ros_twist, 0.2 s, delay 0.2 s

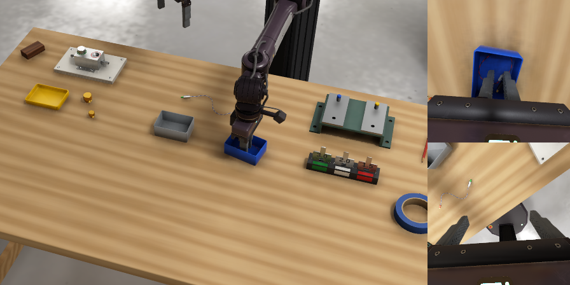R 442 44 232, 0 0 -100, 0 -100 0, 110. L 499 439 29, 0 0 -100, 90 43 0, 16. Camera 1352 1314 1305, -45 -53 -72, -77 64 1

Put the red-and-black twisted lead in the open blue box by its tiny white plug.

right_twist: {linear: {x: 0.000, y: 0.000, z: 0.000}, angular: {x: 0.00, y: 0.00, z: 0.00}}
right_gripper: {position: 0.110}
left_twist: {linear: {x: -0.001, y: 0.001, z: 0.118}, angular: {x: 0.00, y: 0.00, z: 0.00}}
left_gripper: {position: 0.016}
